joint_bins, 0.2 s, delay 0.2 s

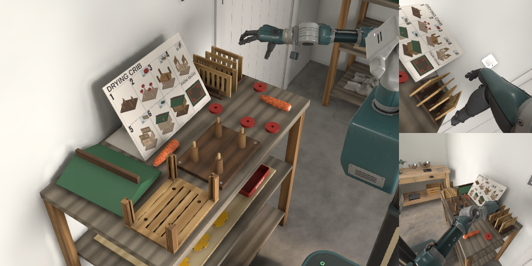R joints 73 78 -73 109 45 -28 29, 626 -306 1027, 59 -5 -81, 76 37 53, 96, tips 15 -12 123, 24 105 124, 6 106 125, -10 40 66, -21 39 59. Torso joints 645. Base. Camera -125 1113 2063, 43 -60 -68, -82 -57 -2

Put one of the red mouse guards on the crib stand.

130 129 125 127 148 103 131 255 128 128 128 128 128 128 128 128 128 128 128 128 128 128 128 128 128 128 128
